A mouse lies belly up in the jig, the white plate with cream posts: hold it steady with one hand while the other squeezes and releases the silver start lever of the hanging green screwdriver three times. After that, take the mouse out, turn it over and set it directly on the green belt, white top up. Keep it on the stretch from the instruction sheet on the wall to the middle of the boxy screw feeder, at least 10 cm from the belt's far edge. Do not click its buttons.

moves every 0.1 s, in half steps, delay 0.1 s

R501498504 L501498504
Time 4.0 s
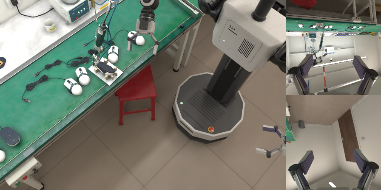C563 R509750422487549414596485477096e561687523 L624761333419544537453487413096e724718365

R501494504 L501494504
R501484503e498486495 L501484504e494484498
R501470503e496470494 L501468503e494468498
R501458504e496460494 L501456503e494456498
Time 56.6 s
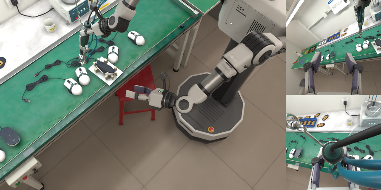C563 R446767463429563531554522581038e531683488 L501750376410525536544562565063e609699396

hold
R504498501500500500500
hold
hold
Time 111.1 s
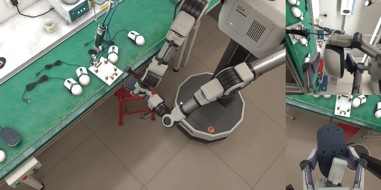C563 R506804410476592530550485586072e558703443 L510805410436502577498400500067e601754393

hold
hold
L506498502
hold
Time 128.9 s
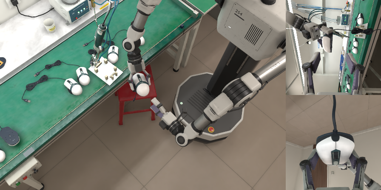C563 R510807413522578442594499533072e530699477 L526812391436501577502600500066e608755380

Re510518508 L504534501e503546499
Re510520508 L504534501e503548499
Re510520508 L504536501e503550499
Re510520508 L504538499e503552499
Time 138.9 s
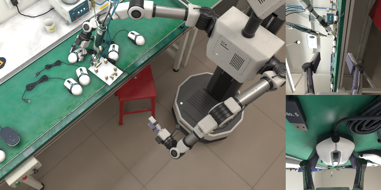C563 R411877502456579457570500429072e505798528 L526870391436501577501600500066e608814379

R504502499500500500516
hold
hold
hold
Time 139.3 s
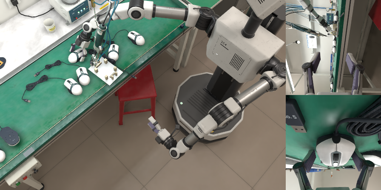C563 R411878502456579457570500429089e505798528 L526870391436501577502600500066e608814380

R504490501
R503486499
R501478496
R501468496
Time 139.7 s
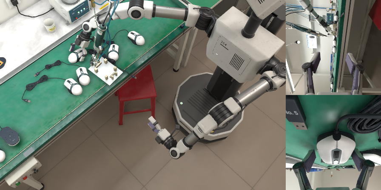C563 R411877502456579457570500429088e505797528 L526870391436501577502600500066e608814379

R493462491
R480466480501504504500
R464474465502508511500
R449476452502514518500
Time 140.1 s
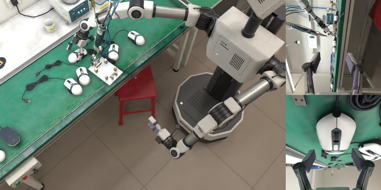C563 R407871499454578458569501427088e505796526 L526870391436501577502600500066e608814379

R444470450502518524500
R447454453500520530500
R460448464498520529500
R475456476498516523500
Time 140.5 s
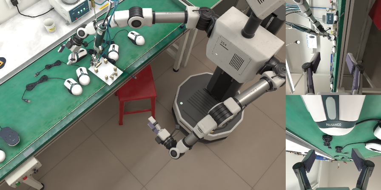C563 R395864489437569465558512420088e505801516 L526870391436501577502600500066e608813380

R488470487499510515500
hold
hold
hold
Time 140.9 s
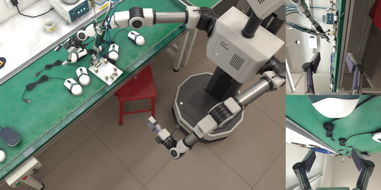C563 R392859486429563468552516416088e505799513 L526870391436501577502600500066e608813380

hold
hold
hold
R508498503
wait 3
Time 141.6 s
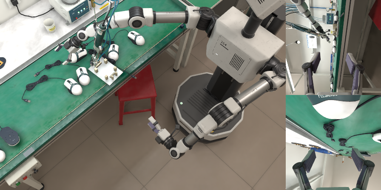C563 R392860486429563469552516416088e505798513 L526870391436501577502600500066e608813380

hold
hold
hold
hold
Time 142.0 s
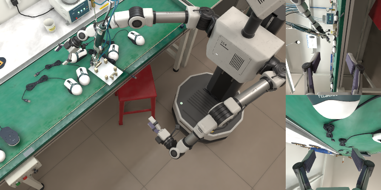C563 R392860486429563469552516416088e505798513 L526870391436501577502600500066e608813380

hold
hold
hold
hold
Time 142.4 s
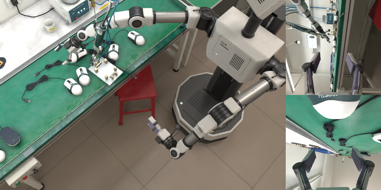C563 R392860486429563469552516416088e505798513 L526870391436501577502600500066e608813380

done
